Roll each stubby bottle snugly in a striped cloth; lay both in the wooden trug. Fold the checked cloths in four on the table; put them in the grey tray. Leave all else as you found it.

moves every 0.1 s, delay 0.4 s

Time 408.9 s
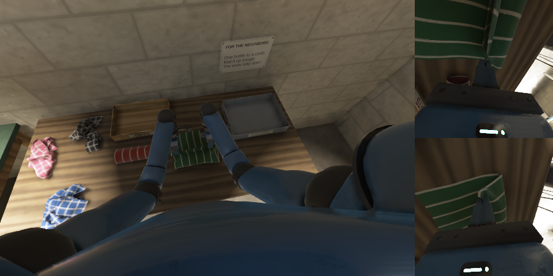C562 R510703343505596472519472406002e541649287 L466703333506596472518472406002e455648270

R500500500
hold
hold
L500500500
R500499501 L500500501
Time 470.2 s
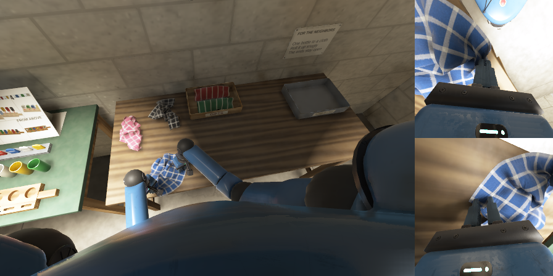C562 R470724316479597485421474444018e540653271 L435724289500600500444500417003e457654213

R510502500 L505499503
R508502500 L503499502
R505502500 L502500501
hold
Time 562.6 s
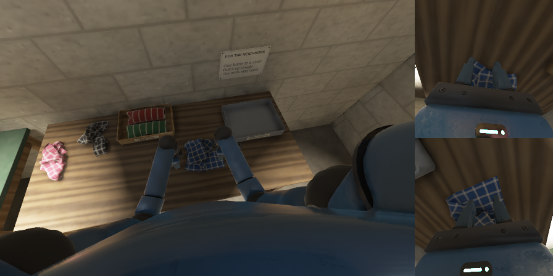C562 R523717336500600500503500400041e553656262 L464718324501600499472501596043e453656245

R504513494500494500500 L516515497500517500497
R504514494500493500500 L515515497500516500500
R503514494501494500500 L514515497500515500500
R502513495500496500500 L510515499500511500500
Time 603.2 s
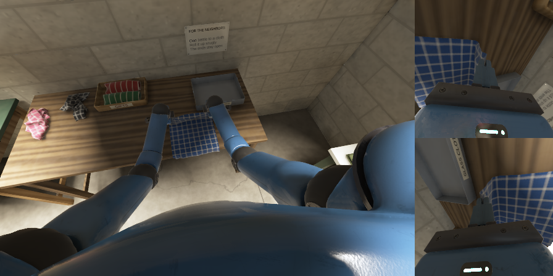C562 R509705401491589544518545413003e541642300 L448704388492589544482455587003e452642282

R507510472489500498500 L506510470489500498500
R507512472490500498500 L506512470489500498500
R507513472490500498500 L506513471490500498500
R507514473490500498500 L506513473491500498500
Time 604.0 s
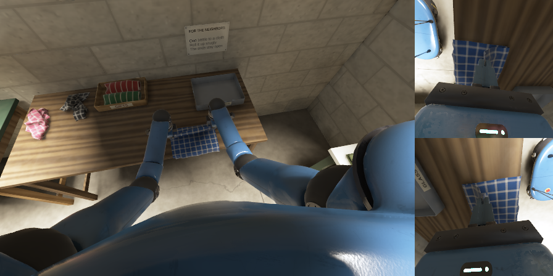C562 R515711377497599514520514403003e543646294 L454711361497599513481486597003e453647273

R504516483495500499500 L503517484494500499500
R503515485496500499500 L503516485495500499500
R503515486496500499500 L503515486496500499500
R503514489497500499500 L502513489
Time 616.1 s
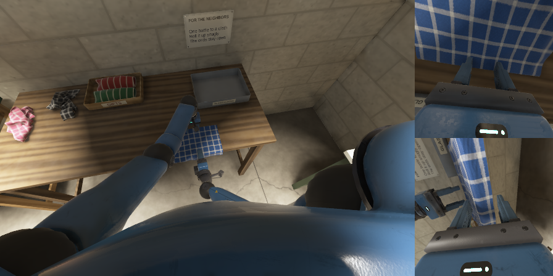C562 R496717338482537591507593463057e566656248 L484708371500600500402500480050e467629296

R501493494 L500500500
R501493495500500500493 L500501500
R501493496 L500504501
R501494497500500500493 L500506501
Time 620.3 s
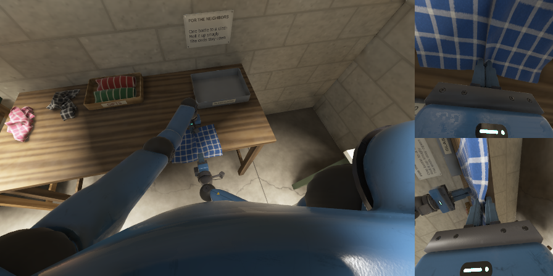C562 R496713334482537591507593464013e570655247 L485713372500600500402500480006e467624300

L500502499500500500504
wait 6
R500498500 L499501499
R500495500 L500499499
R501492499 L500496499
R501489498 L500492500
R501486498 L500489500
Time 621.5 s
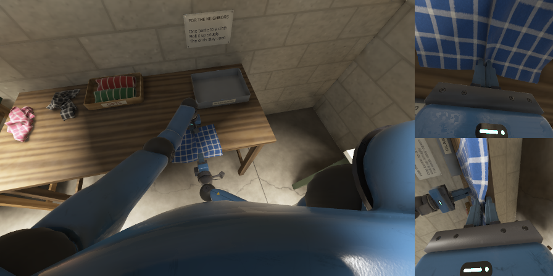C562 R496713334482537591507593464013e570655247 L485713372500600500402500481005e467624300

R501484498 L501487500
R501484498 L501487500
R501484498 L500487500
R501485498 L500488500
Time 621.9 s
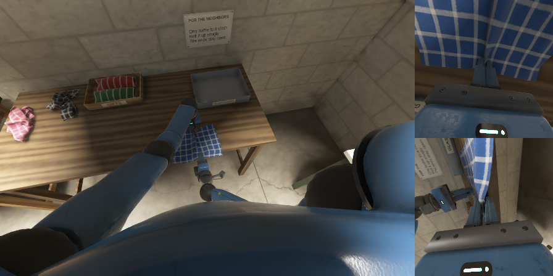C562 R497709333482537591507593464013e572655246 L485710372500600500402500481005e467626298

R501487498 L500490500
R501491498 L500494501
R501495499 L500496501
hold
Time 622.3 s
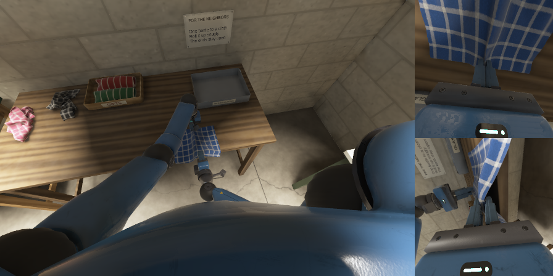C562 R497702333482537591507593464013e574654244 L485705372500600500402500481005e467629296

R500499499
hold
hold
R502498499 L501498501
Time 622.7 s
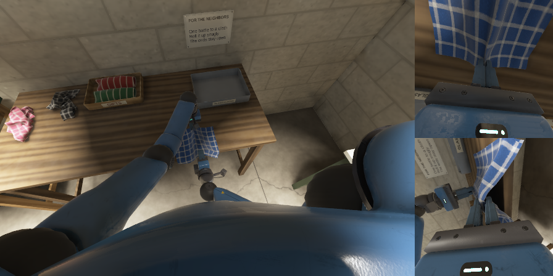C562 R497699333482537591507593464013e576654244 L485702372500600500402500481005e466629296

R503494500 L502495501
R505490500 L505491502
R507486500 L507487502
R509482501 L509484502
R511479501 L509482503
R511479501 L510481503
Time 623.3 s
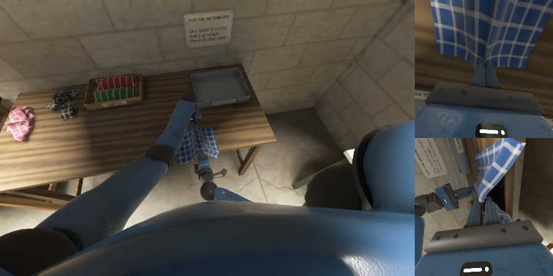C562 R498697333482537591507593464013e577654243 L486701372500600500402500481005e467629295

R511479501500500500500 L511481503
R512479501 L511481503
R511480501499500500500 L510481504
R511482501498500500500 L510482503
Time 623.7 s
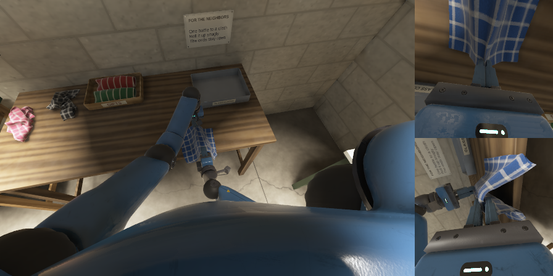C562 R501690333482537591507593463013e580653240 L489695373500600500402500481005e468629296

R509483501 L508484503
R503486500499500499500 L503487502501500499500
R497491499498499499500 L496491501501500497500
R489496497498498500500 L487496499501500495500
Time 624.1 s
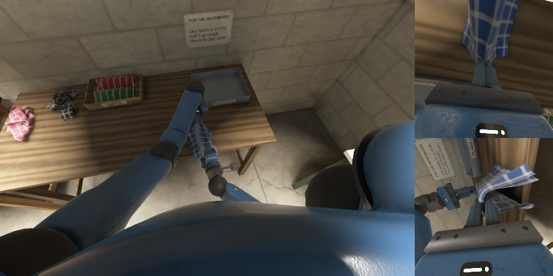C562 R506681334481538591508592463013e583651236 L494687374500600500402500481005e471627297

R482499496498498500500 L482500498502499494500
R479501495498498499500 L479502497502499493500
R479502495498497499500 L478503497502500493500
R480504495499497500500 L479505497502500492500
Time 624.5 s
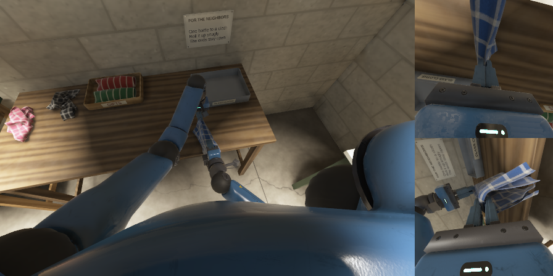C562 R507675335481541589509591460013e583651234 L495681374502600500402502481005e471626297

R481507495499497500500 L480507497502500491500
R481508495498497500500 L480508497502500491500
R481509495498497500500 L480509497503500490500
R481510496498497500500 L481511497503500489500
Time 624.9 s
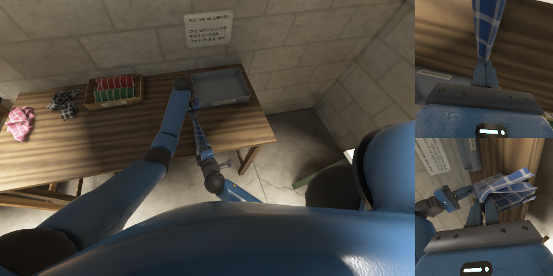C562 R499676333478543587511590458013e580652239 L488681372513599502403513480005e464632293

R481512496498497499500 L482511498502500489500
R482513496499497499500 L483512498502499489500
R483514496499496500500 L484514498503499489500
R483516495498496500500 L485515498503500489500
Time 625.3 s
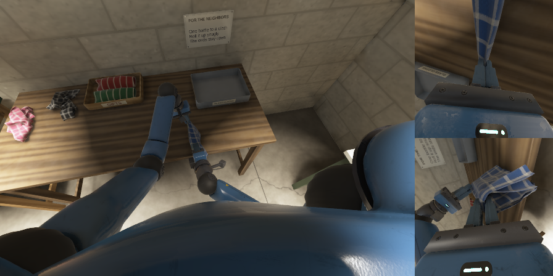C562 R491679331475545586513589457013e576654243 L479685370527596505406527481005e456637288

R484518495498497500500 L486515497503500489500
R484518496498497500500 L487515498503500489500
R484518496499497499500 L488515498502500490500
R486518496499497499500 L489514499502500491500
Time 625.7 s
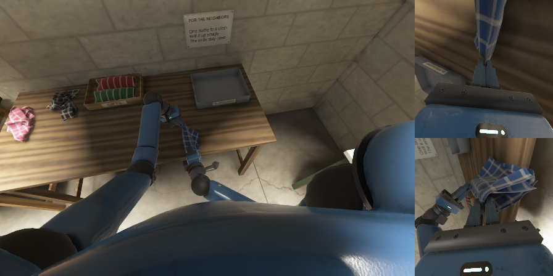C562 R483685330471547583516588456013e572655246 L472690369543590508412543482005e450640284

R487517497498497500500 L490513499502499492500
R488517498 L491513499502499493500
R489516498499498500500 L493513498502500494500
R490516498499498499500 L493513498501500494500
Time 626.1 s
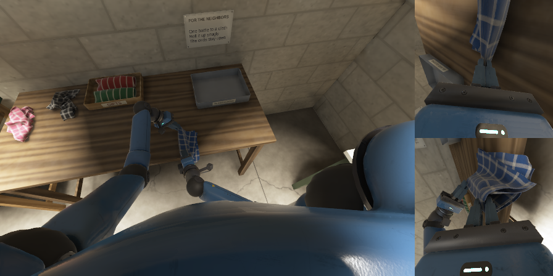C562 R476693328468549581518587454013e568656249 L466697368557581511420558484005e444641283

R490516498498498499500 L493512499501500494500
R491514498 L494511499501500495500
R493513498499498500500 L495510499501500496500
R495509499 L496506499501500497500
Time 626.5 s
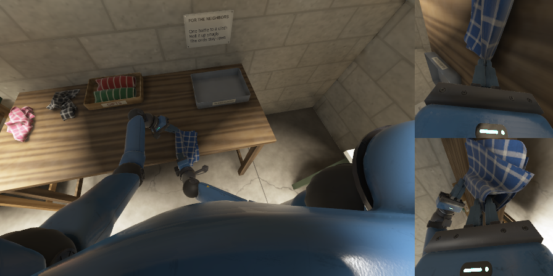C562 R471700328465551579520586454013e564656251 L462703367566574514427567486005e440640284

R497505499 L498503499
R499502499 L499501500
hold
hold
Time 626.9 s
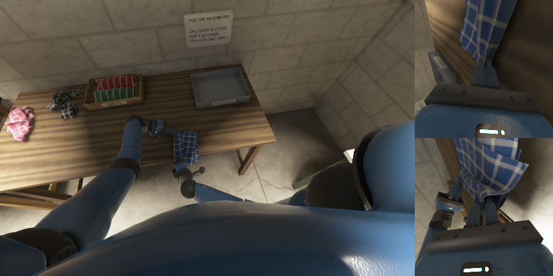C562 R467707327464552577522585452013e560657252 L459709367572568514433573487005e436636288

hold
hold
hold
R501498500499501501500 L501498500
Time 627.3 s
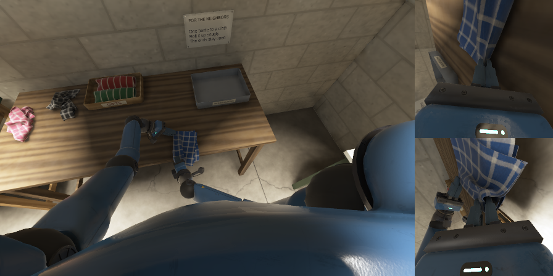C562 R466709327463552577522585452013e559657253 L458709367572567515434574487005e435635289

R503495500499502503500 L502496500499500501500
R506491500498504506500 L504493501499500504500
R508488500497507508500 L506490501499500505500
R509484501496509511500 L508487501499500506500
R510482500496509512500 L508485502499500507500
R511483501496510512500 L509485501499500508500
R511483501496510513500 L509485502499500508500
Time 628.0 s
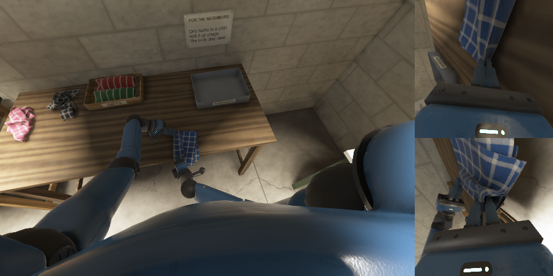C562 R467707327463552577516585450013e561656252 L459708367571570514432572486005e437637287

R511483501497510513500 L509486502498500507500
R511484501497510513500 L510486502498500508500
R511486501496510513500 L510486503499500509500
R512486502496509513500 L511486503499500509500
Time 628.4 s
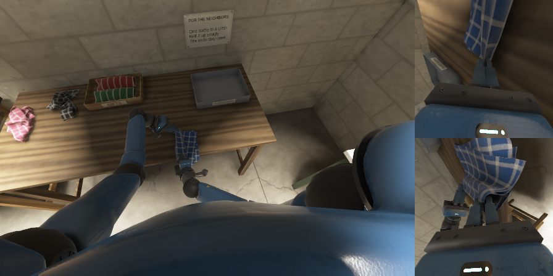C562 R472699327466551579494583444013e565656251 L463702368562577513424564485005e441640283

R512486502497509513500 L511486503498499509500
R512487501497510513500 L512487503498500509500
R512488501497510512500 L512487503499500509500
R512488502497510513500 L511487503499500509500
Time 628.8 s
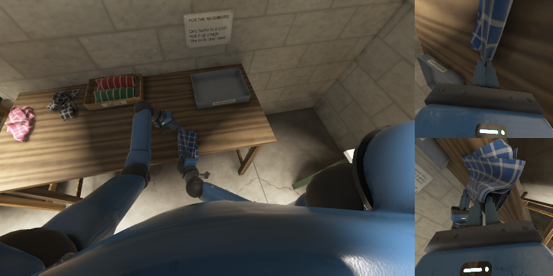C562 R477693328468549581469575442013e569656249 L467696368552585510417553484005e446641283

R513489502497509513500 L512489503498500510500
R513490502497509513500 L513490503498500510500
R514491502497510514500 L513491503498500509500
R515492502498509513500 L513492504498500509500
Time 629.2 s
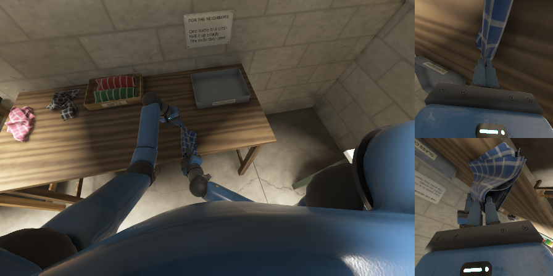C562 R482687329470547583447564445013e572655247 L472690369540591508411541482005e450640285

R514493502498509513500 L514493504499500510500
R514493502498509514500 L514493503499500510500
R514492502498509514500 L514493503498500510500
R514493501498509513500 L513493504498500509500
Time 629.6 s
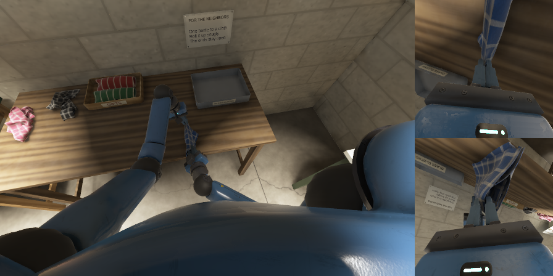C562 R488682330473545585427548451013e575654245 L478685370527596505406527481005e456637288

R513494501499508512500 L512493504499500508500
R511495502499507510500 L510494503499500507500
R508496501499505507500 L507496502499500506500
R505497499499503504500 L504497502
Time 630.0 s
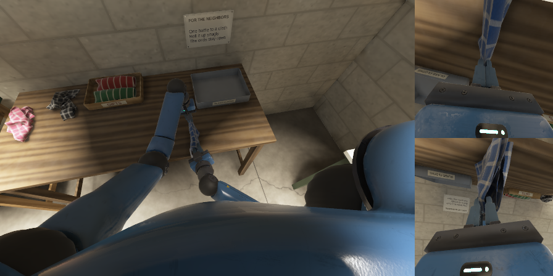C562 R494679332475542587413529461013e578653242 L484682372512599502403512480005e462633292

L501499501
hold
hold
R500500499500500500500
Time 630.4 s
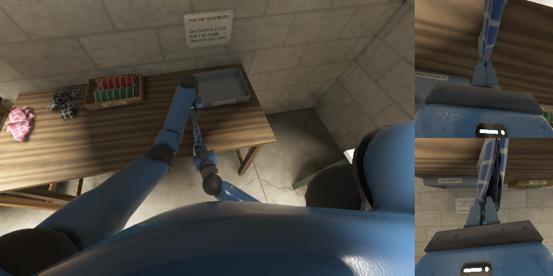C562 R499677333478540589406514470013e580652240 L489679373501600500402501480005e468629296

hold
L500500501
hold
hold
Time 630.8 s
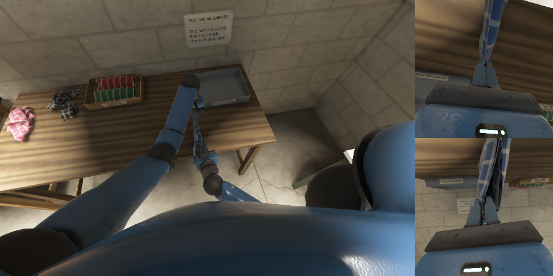C562 R499676333478540589405512471013e581652240 L489679373501600500402501480005e468628296

hold
R498501498 L497501501
R495502498500499499500 L495502500501501498500
R491504497500498498500 L491503499502500496500
R487505496499497498500 L486505498502500494500
R483506496499496497500 L483506498502500492500
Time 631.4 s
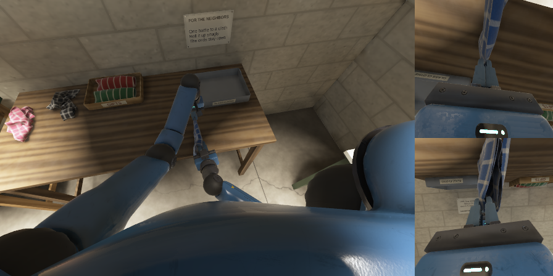C562 R499676333478540589405512472013e581652240 L489679373501600500402501480005e468628296

R481507495500496496500 L481507498502500491500
R481508495500495494500 L480509497502500490500
R481510495500493492500 L480510497502500489500
R481511495501492491500 L481511497502500489500
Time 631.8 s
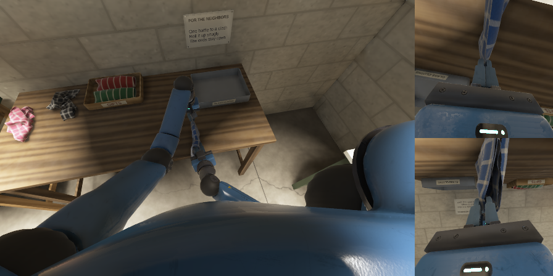C562 R495678332476541588406513469013e579653241 L485681372508600502402508480005e465632293

R481512495502492489500 L482512497503500489500
R482512495502491487500 L483513498503500489500
R483512496502490486500 L484513498502500489500
R486513496502490486500 L486512498502500490500
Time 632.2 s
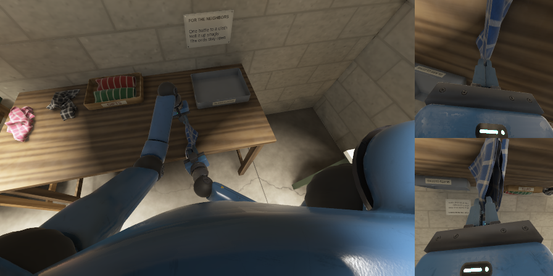C562 R487682330473543586411522461013e575654245 L477685370523597504405523480005e457637289

R488513496503490486500 L489512498503500490500
R488512497503490486500 L490512498503500490500
R489512497504490485500 L490512499502500491500
R489512497504490485500 L491511499502500491500
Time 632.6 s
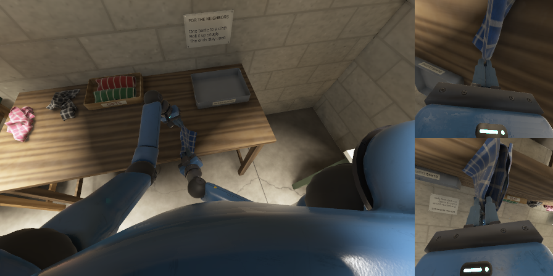C562 R479687329470545584422539451013e571655248 L470690369538592507410539481005e450640285

R490512497503490486500 L491511499502500491500
R491512497503490486500 L491511498502500492500
R492512498504490486500 L493511499502500493500
R493512498504490486500 L494511499501499494500
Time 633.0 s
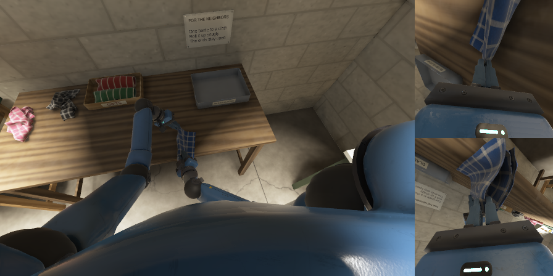C562 R474693328468547582441558444013e567656250 L465696368551585510417552483005e445641283

R494512499505490486500 L495510499501499494500
R494512499505490487500 L495510499501500495500
R495512499504490487500 L495510499501500495500
R495513499504490487500 L495510499501500495500
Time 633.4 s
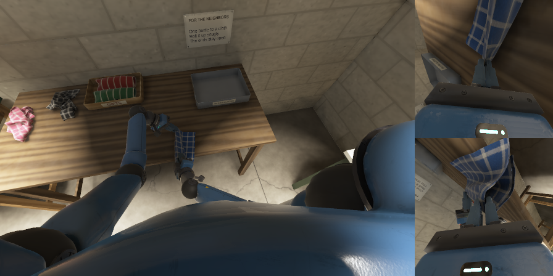C562 R470698327466550580464571440013e564656251 L462701367561578512424563485005e442641283

R495512499505491487500 L495510499501500495500
R496511500504492488500 L496509499501500496500
R496509500503492490500 L496507500501500497500
R498506499502494493500 L498505499501500497500
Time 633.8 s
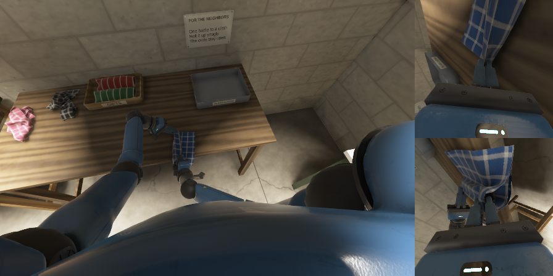C562 R468704327464551578489581442013e561656252 L460705367568572514429569485005e439639285

R499504499502497496500 L499503500
hold
hold
hold
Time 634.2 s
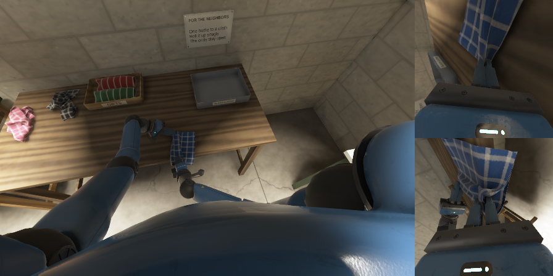C562 R466709327464553577510584447013e559657253 L458709367572568514434574487005e436636288

R498500499499498499500 L498500499
R496500499499497498500 L495501499
R493500499500496497500 L491501498
R490500498500494497500 L489501498
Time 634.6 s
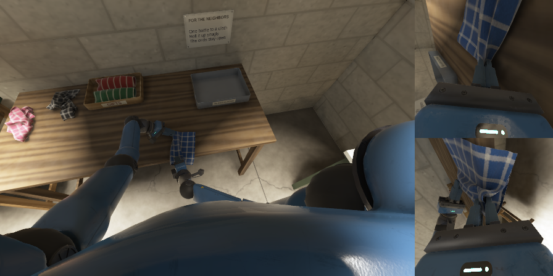C562 R465709326464552577513585448013e558657253 L458710367573567515434574487005e435635289

R490500498500494497500 L489501498
R493499499500496497510 L492500499
R496498500500498498500 L495500499
R498497500500499499511
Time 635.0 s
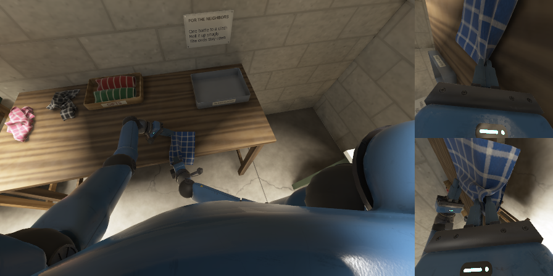C562 R463710326461554575519584449013e558657253 L455710366573567515434574487005e434634289

R499497501
R500497501500500500506
R501498499
R503498496
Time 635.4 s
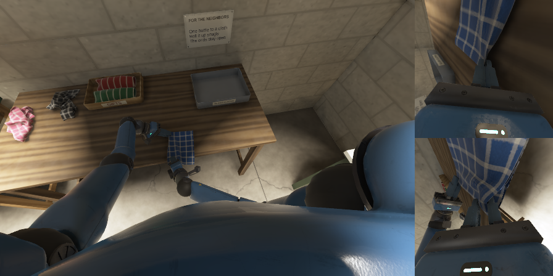C562 R460709326459556573524583450024e556657254 L452710365573567515434574487005e432634290

R505498491
R507499487
R507499486
R507499487 L501499500500500500510
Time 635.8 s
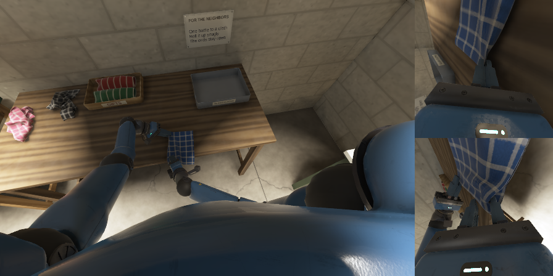C562 R460708326459556572525583450030e556657254 L452710365573567515434574487005e432633290

R506500490 L501498500500500500505
R505500493 L502498500500500500514
R504501495 L503497501
R503502496 L503496501500500500513
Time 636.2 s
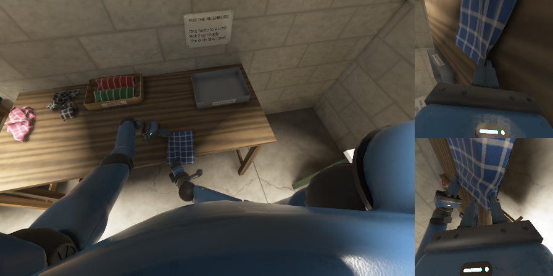C562 R463708320459556572525583450030e560657253 L452710365573567515434574487005e432634290

R503502497 L502496500
R504503498500500501508 L501497499500500500510
R507505500501500501500 L497496499
R511507502503501500518 L492496498
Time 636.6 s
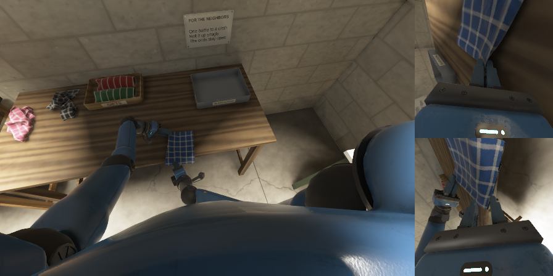C562 R465708317459556572525583450030e563656252 L453709366573567515434574487013e433634289

R513508503504501501500 L488496498
R514508504505500501517 L487496497
R514509504505500501500 L486495497
R513509504504501501500 L485494496500500501503
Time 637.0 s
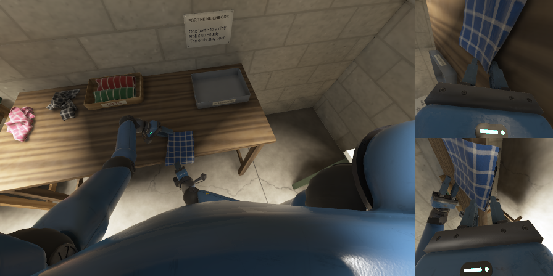C562 R468710317459554573524584451033e565656251 L452708365572567515434574487030e433636288

R509506503 L482490495499500506500
R505502502502500500500 L478487493498500510506
R503501500 L476484491497500513500
R501501499500500500503 L474482490497500515509
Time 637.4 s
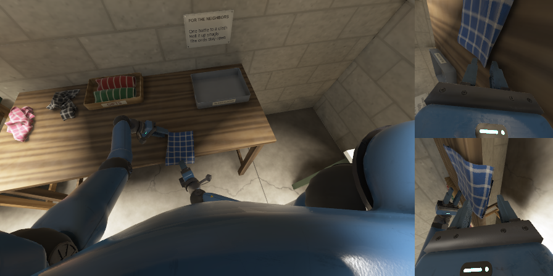C562 R474714318459549577522587457058e569656250 L446706364572567515434574487030e431636287

L474481489497500515500
R500499500 L475482490497500515500
L480485493497500512500
L487490495498500508500
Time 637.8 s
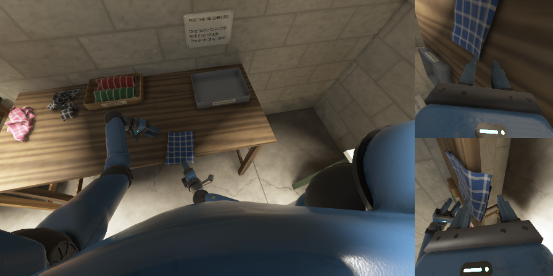C562 R476715319459547578522588459058e570656249 L436700361560579513423561485039e431640281

L494496497499501504500
hold
hold
R497502502499503500504
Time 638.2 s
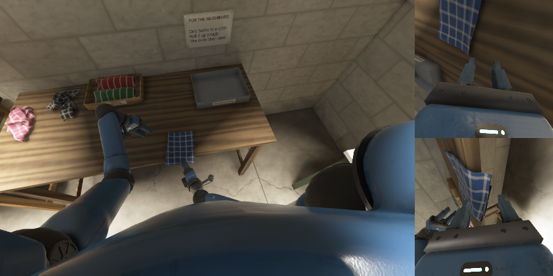C562 R476715319459547578522588458061e570656249 L426692357543590509412544482039e432642278

R494504504498506499514
R491506506496509498500
R490507509496511498512
R490504512497509499500
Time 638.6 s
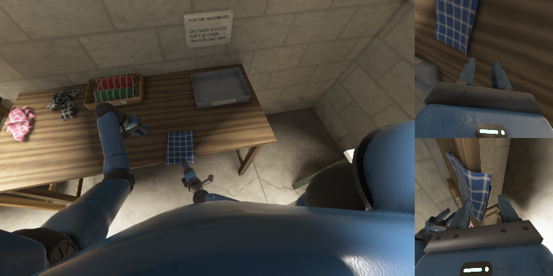C562 R476715319460547578521588458061e570656249 L425692356541591508411542482039e432642278

R492502514498505499500
R493500516499503500500 L500499500
R493498517500503500500
R493497516
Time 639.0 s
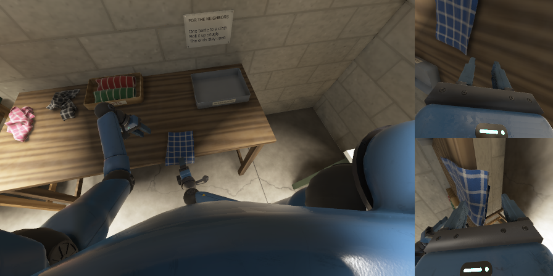C562 R472718323472552581517586451076e561656253 L425692356541591508411542482039e432642278

R494497514500502500492
R497496507
R499494501
R501493497
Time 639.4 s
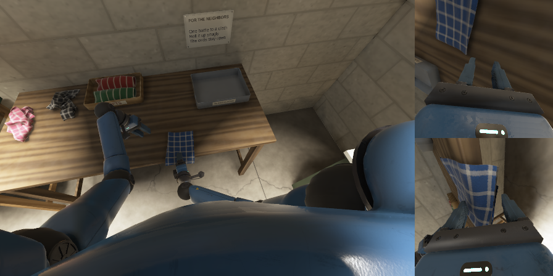C562 R469718330476553582515585449076e552656255 L425692356541591509411542482039e432642278

R502492495
R502492495500500500492
R501493495
R500493496500500500492
